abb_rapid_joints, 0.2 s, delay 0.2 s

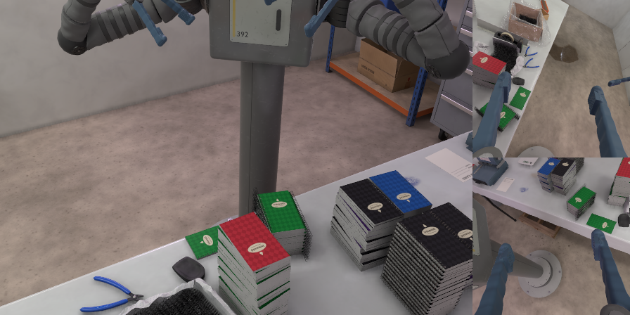R joints 46 58 5 138 -95 115 -35, 306 -192 448, 15 72 -68, 96 -26 -6, 124. L joints 78 45 -23 135 -126 109 16, 424 112 556, 58 -65 -50, -63 -74 23, 124. Camera 1462 204 934, -79 -16 -60, -20 98 1
T_ROB_R: MoveAbsJ [46.1,58.2,4.9,138.5,-95.4,115.5,-34.7], vmax, fine, tool0;
T_ROB_R: g_MoveTo 124.0;
T_ROB_L: MoveAbsJ [78.4,45.5,-22.9,134.6,-126.1,108.7,16.0], vmax, fine, tool0;
T_ROB_L: g_MoveTo 124.0;

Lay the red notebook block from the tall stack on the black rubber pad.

T_ROB_L: MoveAbsJ [81.7,42.9,-36.0,127.5,-137.3,110.3,20.3], vmax, fine, tool0;
